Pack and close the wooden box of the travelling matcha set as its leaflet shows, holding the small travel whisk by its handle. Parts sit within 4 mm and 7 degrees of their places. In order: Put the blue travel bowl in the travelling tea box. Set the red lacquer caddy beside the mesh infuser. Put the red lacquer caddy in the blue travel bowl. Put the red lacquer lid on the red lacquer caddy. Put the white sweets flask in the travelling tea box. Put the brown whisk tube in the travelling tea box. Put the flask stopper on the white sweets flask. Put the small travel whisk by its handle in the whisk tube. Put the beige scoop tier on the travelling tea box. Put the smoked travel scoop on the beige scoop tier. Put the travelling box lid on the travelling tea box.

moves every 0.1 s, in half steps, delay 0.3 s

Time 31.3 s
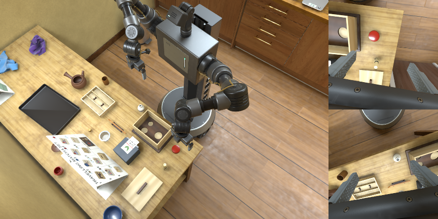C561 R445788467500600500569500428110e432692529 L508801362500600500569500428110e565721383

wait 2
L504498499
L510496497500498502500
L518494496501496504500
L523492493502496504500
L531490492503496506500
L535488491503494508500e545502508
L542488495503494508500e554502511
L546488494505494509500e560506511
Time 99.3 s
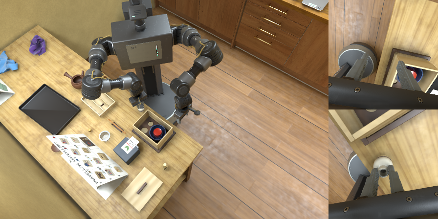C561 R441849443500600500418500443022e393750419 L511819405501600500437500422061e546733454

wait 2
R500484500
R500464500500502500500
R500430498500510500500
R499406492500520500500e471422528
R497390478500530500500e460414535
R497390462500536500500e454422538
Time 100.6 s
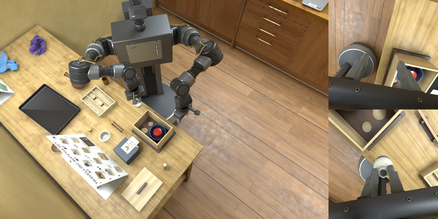C561 R442817432500600500404500473022e383728428 L510819405501600500437500422061e546733454

R576528444500530500500
R552558465498520498500
R526576483498512498500
R507590495
R502592500e513556478
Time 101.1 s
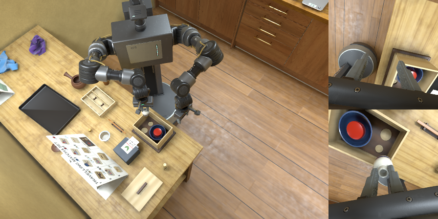C561 R457818416500600501400500502022e398732427 L511819405501600500437500422061e546733454

R500588502e512550482
R500578502e512548484
R500558502
R500536500
R500516500
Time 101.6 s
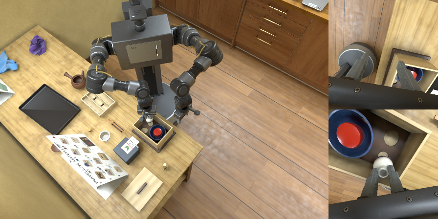C561 R458839415500600500400500504022e402745421 L511819405501600500437500422061e546733454

hold
hold
hold
hold
R498502500
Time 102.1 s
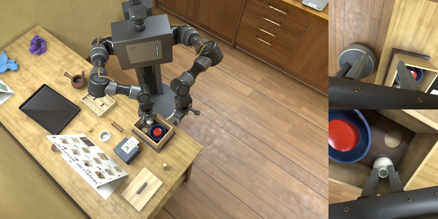C561 R458844415500600500400500504022e402749420 L511819405501600500437500422061e546733454

R500504500
R500508500
R500510500
R500512500
R500512500
R500510500
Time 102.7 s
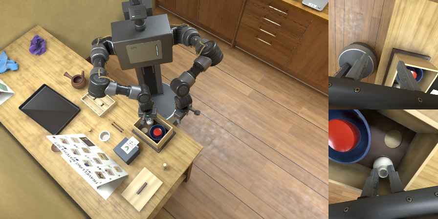C561 R458845415500600500400500504022e402749420 L511819405501600500437500422061e546733454

R500508502
hold
hold
hold
R500500500500500500510
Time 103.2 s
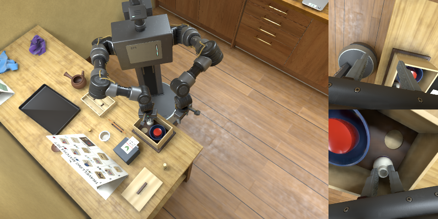C561 R458847415500600500400500504022e403751420 L511819405501600500437500422061e546733454

hold
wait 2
R498498500
R498484500
R500464500
R500434500
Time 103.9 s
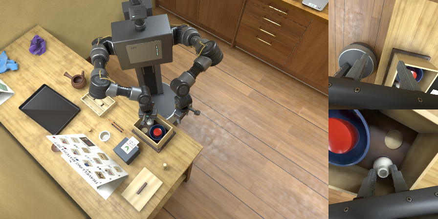C561 R458847415500600500400500504032e403751420 L511819405501600500437500422061e546733454

R496416501500502500528
R480416503
R456434504500504502500
R420462504500506502500e422466508
R394484504500508500500e398482503
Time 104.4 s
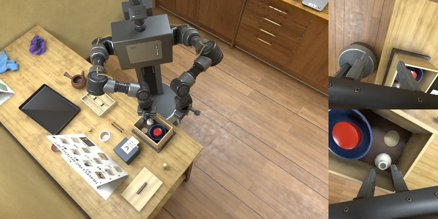C561 R458834415500600500400500505040e399741422 L511819405501600500437500422061e546733454

R378504506502510500500e383496503
R376512506502510500500
R378520508500510500500
R380522507500510500500
R380526507500512502500
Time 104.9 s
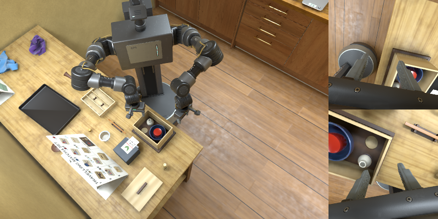C561 R436828416500600500401500511060e375738424 L511819405501600500437500422061e546733454

R380526505500512502500e393522528
R380528505500510502500e392522536
R386526507500510500500e396526541
R398524507e409526542
R416518505500506500500
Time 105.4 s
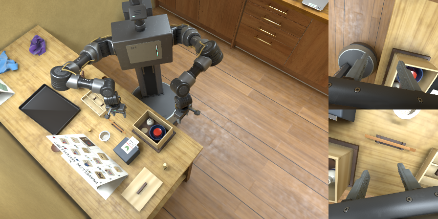C561 R406834418500600500402500520060e347743430 L511819405501600500437500422061e546733454

R440514504
R464508503500502502500
R484504500
hold
hold
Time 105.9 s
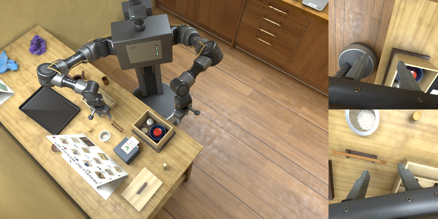C561 R385839420501600500403501525060e331748438 L510819405501600500437500422061e546733454

hold
hold
R500490500e498492500 L500492500e500490502
R500476500e498476500 L500476500e500474502
R500458500e498460502 L500458500e500458502
R500446502e498450502 L500444502e500450502
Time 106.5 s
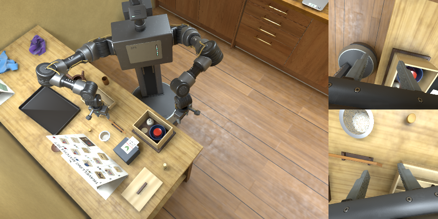C561 R384839419500600500403500525060e331748438 L511819405501600500437500422061e546733454

R500442502e498448502 L500442502e500448502
R500446502e498448502 L500446500e500448502
R500452500e500452500 L500454500e500452500
R500454500e500454500 L500456500e500454500
R500454500e500454500 L500456500e502454500
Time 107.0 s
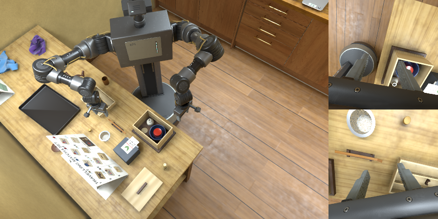C561 R384828420500600500403500525060e330737439 L511808405501600500437500422061e545721455

R500460500e500456498 L500460500e502456498
R500472500e501466496 L500472502e504466498
hold
R500498500 L502498500
hold
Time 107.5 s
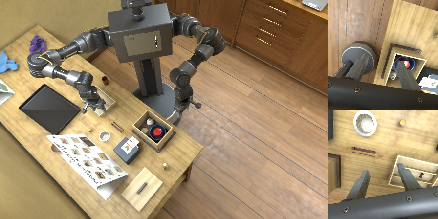C561 R384817420500600500403500525060e330726439 L511797405501600500437500422061e546710454

hold
hold
hold
B500500505
B500500515
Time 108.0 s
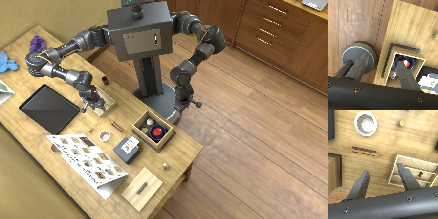C561 R384816419500600500403500525060e330726438 L511797405501600500437500422061e546710454

B500500528
R504498499 L504500501 B500500540
B500500551
B500500560
R504500501 L504500501 B500500568
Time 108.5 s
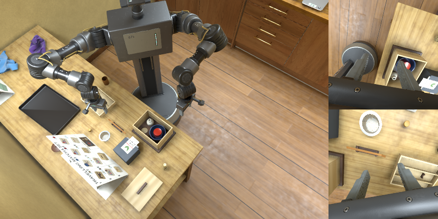C561 R390816416500600500402500520060e338726430 L518796409501600500441500419061e552710462

B500500573
B500500577
B500500578
R500498500 L500498502 B500500577
B500500574
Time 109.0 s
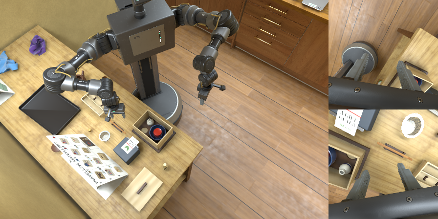C561 R422816406500600500400500495060e370726406 L548797430501600500463500407061e568710491

B500500569
B500500561
B500500551
L498500498 B500500542
R496500501 B500500530
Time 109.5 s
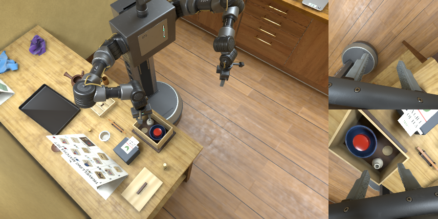C561 R459816404500600500405500468060e407726390 L574796462501600500489500401061e576710524

R496500499 L496500497 B500500518
R496500499 L496498497
hold
hold
hold
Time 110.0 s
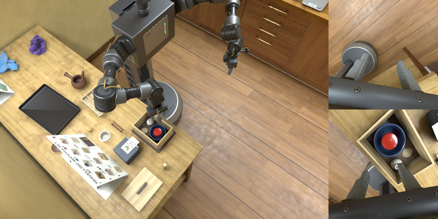C561 R475816407500600500410500457060e422726387 L582797477501600500501500400061e577710537

hold
hold
B504500500
B512500500
B522500500
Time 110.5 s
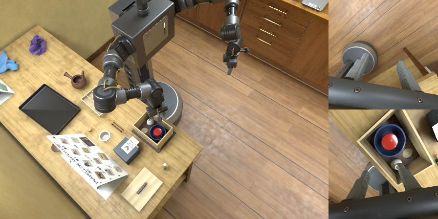C561 R475816406500600500410500457060e421726387 L581796476501600500501500400061e577710536

B532500499
B541500499
B549500499
B555500499
B560500498
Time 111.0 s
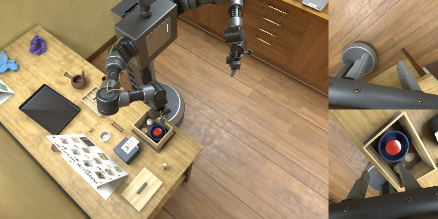C561 R482816400500600500409500458060e431726378 L589796469501600500501500400061e587710527

B565500498
B568500498
B570500497
B568500497
B566500498
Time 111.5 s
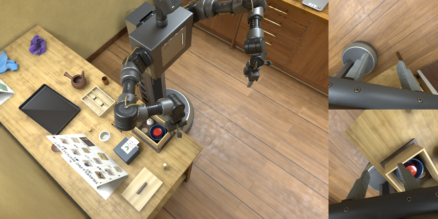C561 R506816379500600500409500458060e455726357 L613796448501600500500500400061e612710505

B564500498
B559500498
B552500498
B544500498
B536500499
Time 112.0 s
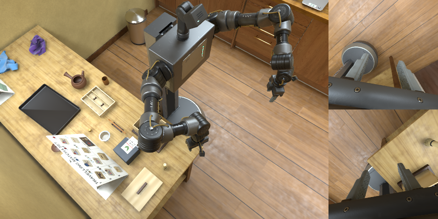C561 R532816355500600500409500459060e480726335 L639796423501600500499500400061e638710482

B527500499
B516500499
B507500500
hold
hold
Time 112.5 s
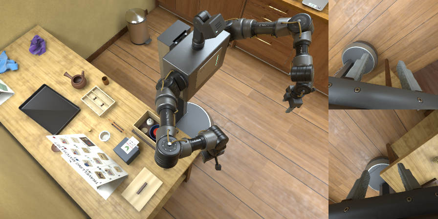C561 R546817342500600500409500459060e493726323 L655797409500600500499500400061e651710469

hold
hold
hold
B500500499
B500500494
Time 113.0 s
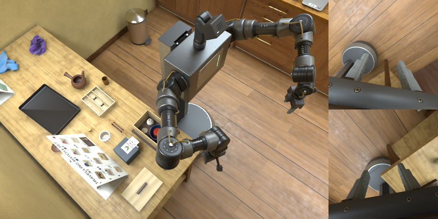C561 R547816341500600500409500459060e493726323 L655796409501600500499500400061e652710469

B500500488
B500500481
B500500475
R498500498 L498500498 B500500469
B500500463
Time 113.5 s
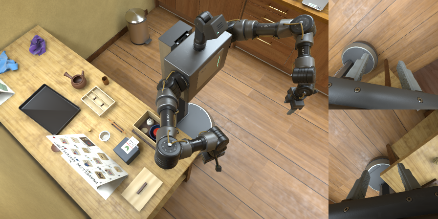C561 R544816341500600500408500461060e488726324 L653796406501600500497500400061e652710465

B500500457
R498500500 L498498498 B500500452
B500500447
R498500500 B500500441
B500500437
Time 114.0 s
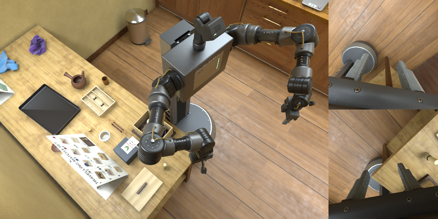C561 R526816339500600500403500474060e467726330 L643796389501600500483500401061e649710447

B500500432
L498500500 B500500429
B500500427
B500500423
R498500502 B500500419
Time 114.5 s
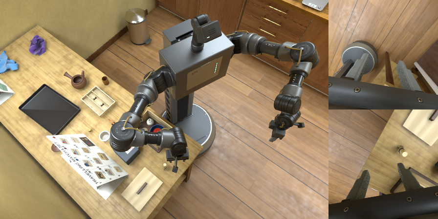C561 R494816342500600500400500497060e434726348 L620796363501600500461500408061e638710417

B500500418
B500500415
B500500415
B500500414
B500500414
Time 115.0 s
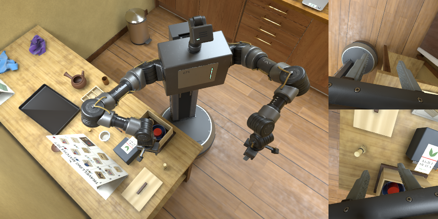C561 R457816356500600500404500527060e400726380 L583796340501600500436500423061e616710385

B500500414
B500500414
B500500416
B500500417
B500500419
